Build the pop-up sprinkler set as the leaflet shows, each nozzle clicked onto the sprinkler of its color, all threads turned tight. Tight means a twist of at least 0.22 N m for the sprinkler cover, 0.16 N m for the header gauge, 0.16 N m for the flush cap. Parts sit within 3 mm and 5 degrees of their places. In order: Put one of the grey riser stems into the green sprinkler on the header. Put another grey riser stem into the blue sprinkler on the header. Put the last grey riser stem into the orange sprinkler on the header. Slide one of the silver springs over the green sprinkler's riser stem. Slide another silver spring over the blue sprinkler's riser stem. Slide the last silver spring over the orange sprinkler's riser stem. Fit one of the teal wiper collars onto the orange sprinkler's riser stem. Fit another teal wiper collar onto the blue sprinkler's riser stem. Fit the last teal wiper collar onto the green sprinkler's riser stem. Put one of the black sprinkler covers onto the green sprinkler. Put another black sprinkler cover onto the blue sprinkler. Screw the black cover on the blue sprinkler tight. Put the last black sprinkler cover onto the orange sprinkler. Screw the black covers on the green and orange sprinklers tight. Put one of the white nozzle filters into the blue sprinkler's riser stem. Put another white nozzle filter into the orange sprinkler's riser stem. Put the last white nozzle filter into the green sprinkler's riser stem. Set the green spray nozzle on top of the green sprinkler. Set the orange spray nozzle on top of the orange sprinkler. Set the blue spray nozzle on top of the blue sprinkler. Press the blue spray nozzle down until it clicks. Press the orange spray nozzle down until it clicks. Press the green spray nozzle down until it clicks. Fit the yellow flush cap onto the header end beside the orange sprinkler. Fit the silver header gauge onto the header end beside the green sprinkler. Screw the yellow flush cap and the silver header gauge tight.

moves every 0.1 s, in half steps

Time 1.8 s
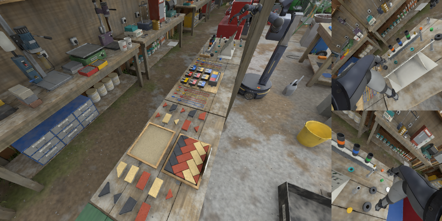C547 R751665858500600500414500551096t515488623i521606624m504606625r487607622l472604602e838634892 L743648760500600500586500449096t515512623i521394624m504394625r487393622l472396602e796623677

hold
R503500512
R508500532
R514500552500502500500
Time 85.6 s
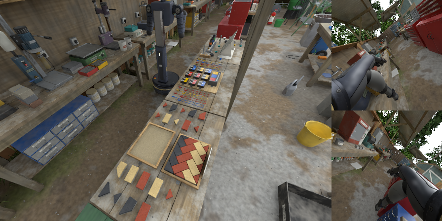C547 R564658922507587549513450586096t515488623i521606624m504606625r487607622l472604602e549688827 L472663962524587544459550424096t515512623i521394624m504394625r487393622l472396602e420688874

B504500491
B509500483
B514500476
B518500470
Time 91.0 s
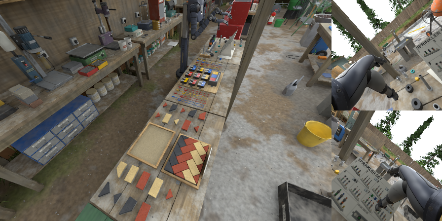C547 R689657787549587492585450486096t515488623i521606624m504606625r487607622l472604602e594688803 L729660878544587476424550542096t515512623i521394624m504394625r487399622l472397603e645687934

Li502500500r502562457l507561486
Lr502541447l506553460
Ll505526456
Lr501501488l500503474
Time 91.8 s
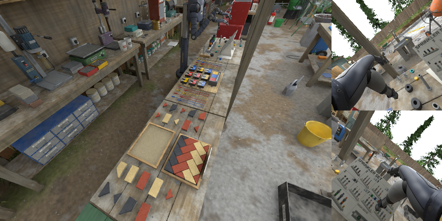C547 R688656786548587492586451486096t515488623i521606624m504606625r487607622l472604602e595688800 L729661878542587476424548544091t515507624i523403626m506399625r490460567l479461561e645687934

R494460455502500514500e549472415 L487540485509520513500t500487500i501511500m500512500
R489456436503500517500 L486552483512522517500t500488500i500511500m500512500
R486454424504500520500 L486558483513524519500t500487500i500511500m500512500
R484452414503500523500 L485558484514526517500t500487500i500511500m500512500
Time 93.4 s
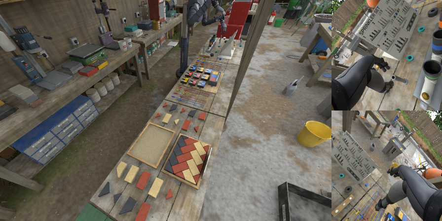C547 R649617731501600500599499484096t515488623i521606624m504606625r487607622l472604602e569625736 L717700868500600501454500589037t515479624i523427625m506427625r490460566l479461560e657682943

R424464479e463496510
R435470479e473496507
R445476482e482496505
R456482487e485494504
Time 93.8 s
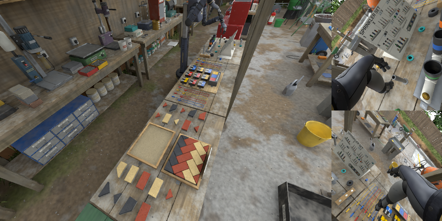C547 R634610726501600500599499484096t515488623i521606624m504606625r487607622l472604602e563625738 L717700868500600500454500589038t515480624i523427625m506427625r490460566l479461560e657682943

R474490495e488494503
Re493496501
hold
R503500499
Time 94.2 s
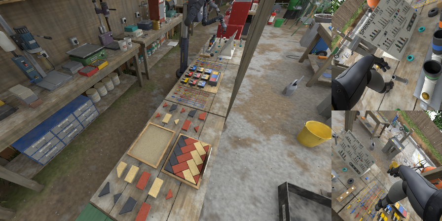C547 R631609726500600500599500484096t515488623i521606624m504606625r487607622l472604602e561624738 L717700868500600500454500589038t515480624i523427625m506427625r490460566l479461560e657682943

L500502500
L501516498
L501532498499500502500
L503544499
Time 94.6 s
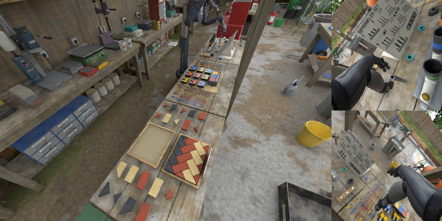C547 R631609726500600500599500484096t515488623i521606624m504606625r487607622l472604602e561624738 L717704867500600500454500589038t515480624i523427625m506427625r490460566l479461560e656682943

L502550501
L500546500
L498536499t500496500i500503500m500504500
L500520500t500495500i500504500m500505500
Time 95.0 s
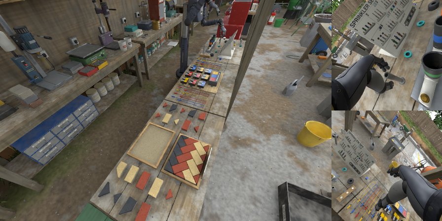C547 R631609726500600500599500484096t515488623i521606624m504606625r487607622l472604602e561624738 L717714867499600500454500589037t515479624i523427625m506428625r490460566l479461560e653683943

Lt500495500i500504500m500505500
L500502500t500496500i500504500m500505500
Lt500496500i500504500m500505500
L499500502t500496500i500504500m500505500
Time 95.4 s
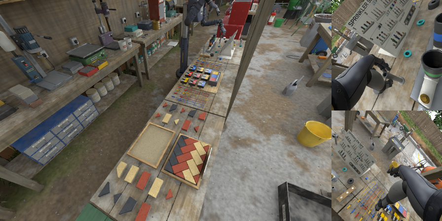C547 R631609726500600500599500484096t515488623i521606624m504606625r487607622l472604602e561624738 L717715867499600500454500589025t515473624i523433625m506435625r490460566l479461560e653683943

Lt500496500i500504500m500505500
Lt500496500i500504500m500505500
Lt500496500i500504500m500505500
Lt500496500i500504500m500505500
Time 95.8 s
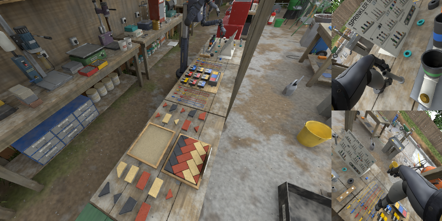C547 R631609726500600500599500484096t515488623i521606624m504606625r487607622l472604602e561624738 L717715867499600500454500589015t515469624i523437625m506441626r490460566l479461560e653683943

Lt500501500i500505500m500505500
Lt500499500i501500500m500501500
Lt500493498i500501499m500502498r500500499l500500499
Lt501486496i499502498m500503497r500500497l500500497
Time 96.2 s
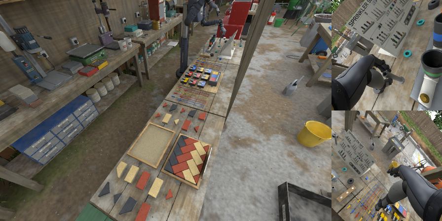C547 R631609726500600500599500484096t515488623i521606624m504606625r487607622l472604602e561624738 L717715867499600500454500589013t515469625i524439625m506442626r490460566l479461560e653683943

Lt501485496i499506498m500505497
L500496500t501488496r500500497l501500497
L500480500500504500500i499508498m500505498r500500497l501499498e503500497
L500460500498508499500t501490497l501499498
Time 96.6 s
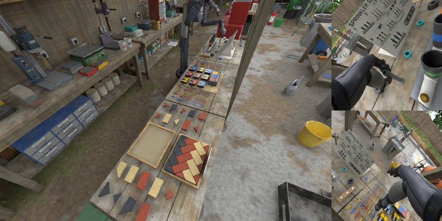C547 R631609726500600500599500484096t515488623i521606624m504606625r487607622l472604602e561624738 L717713867499600500455500589010t515466624i524438625m506443625r490460562l479460556e653683943

L495438498498516499500r500500497l500500498
L487422499500526500500
L479412497502532501500r500499497l500500498
L469408495500536500500
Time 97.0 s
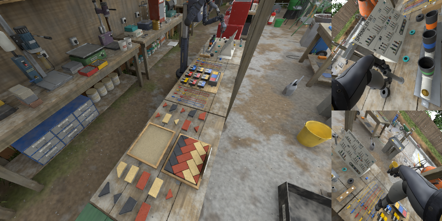C547 R631609726500600500599500484096t515488623i521606624m504606625r487607622l472604602e562624738 L715697867500600500471500596010t515466624i524439625m506443625r490460559l479460554e662680945

L459408493500536500500i498507498r500499498l500499498e551482494
L450410493502536501500e549482485
L442416492500536500500r500499498l500499498e548482482
L439424490500536500500e550474492
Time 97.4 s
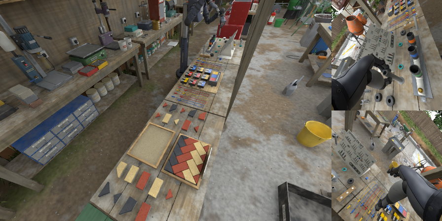C547 R631609726500600500599500484096t515488623i521606624m504606625r487607622l472604602e561624738 L704677865501600500499500600010t515466624i524439625m506443625r490459557l478459552e673676943

L439444490499530502500e548470502
L445466491501526503500r499498499e537472510
L459496493501520503500e520478518
L476516496499514502500e500490520
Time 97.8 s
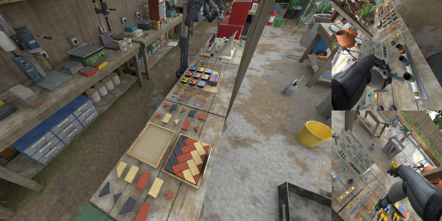C547 R631609726500600500599500484096t515488623i521606624m504606625r487607622l472604602e561624738 L693670863501600501519499598010t515466624i524439625m506443625r490457556l478458551e681670945

L489518500499508502500
hold
hold
hold
hold
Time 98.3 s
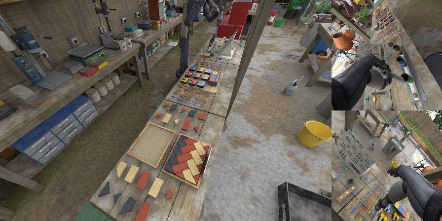C547 R631609726500600500599500484096t515488623i521606624m504606625r487607622l472604602e562624738 L691672863500600500522500598010t515466624i524439625m506443625r490457556l478458551e680670946

L488506497497500503500
L479512493496500505500
L480514495498500505500
L488514497
